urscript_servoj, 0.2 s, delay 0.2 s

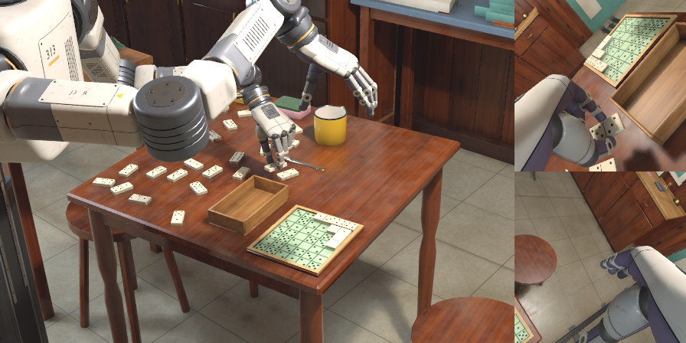R joints 90 14 -76 86 -126 91 -113, 625 17 375, 0 0 -100, 100 0 0, 96, tips 15 -12 123, 21 106 124, 4 106 125, -13 107 122, -28 104 102. L joints -5 41 6 99 76 -65 -52, 466 347 69, 10 -11 -99, -67 73 -15, 11, tips 15 -28 124, 16 -63 125, 7 -45 63, -10 -42 57, -22 -41 51. Torso joints 737. Base. Camera 687 -1289 983, -14 86 -49, 99 13 -5
servoj([1.5699, 0.2392, -1.3223, 1.4970, -2.1999, 1.5860, -1.9693]) # right
rq_move(0) # right
set_thumb([0.015, -0.012, 0.123]) # right
set_index([0.021, 0.106, 0.124]) # right
set_middle([0.004, 0.106, 0.125]) # right
set_ring([-0.013, 0.107, 0.122]) # right
set_little([-0.028, 0.104, 0.102]) # right
servoj([-0.0866, 0.7099, 0.1064, 1.7275, 1.3191, -1.1375, -0.9112]) # left
rq_move(226) # left
set_thumb([0.015, -0.028, 0.124]) # left
set_index([0.016, -0.063, 0.125]) # left
set_middle([0.007, -0.045, 0.063]) # left
set_ring([-0.010, -0.042, 0.057]) # left
set_little([-0.022, -0.041, 0.051]) # left
set_torso([0.737])
set_base([0.000, 0.000, 0.0000])

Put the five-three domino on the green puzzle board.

servoj([1.5694, 0.2403, -1.3219, 1.4983, -2.1999, 1.5855, -1.9689]) # right
servoj([0.0503, 0.5158, -0.0885, 1.7841, 0.9563, -1.0144, -0.5711]) # left
rq_move(255) # left
set_thumb([0.016, -0.039, 0.121]) # left
set_index([0.017, -0.053, 0.122]) # left
set_ring([-0.011, -0.043, 0.056]) # left
set_little([-0.022, -0.042, 0.051]) # left
